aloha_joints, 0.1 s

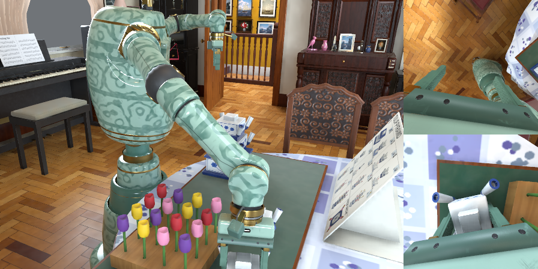R joints 70 74 -109 43 123 -59 -95, 327 -751 51, -5 -20 -98, -99 17 1, 68. L joints 127 79 -110 130 -118 115 -167, 347 340 317, 0 0 -100, 1 -100 0, 110. Torso joints 337. Base. Camera 219 -1314 568, 3 94 -34, 100 -3 1
[2.212, 1.384, -1.913, 2.275, -2.055, 2.012, -2.920, 1.00, 1.223, 1.283, -1.898, 0.748, 2.144, -1.035, -1.659, 0.62, 0.337, 0.000, 0.000, 0.000]

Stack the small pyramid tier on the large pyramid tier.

[2.213, 1.386, -1.913, 2.276, -2.056, 2.013, -2.921, 1.00, 1.256, 1.312, -1.897, 0.791, 2.112, -1.055, -1.628, 0.53, 0.337, 0.000, 0.000, 0.000]
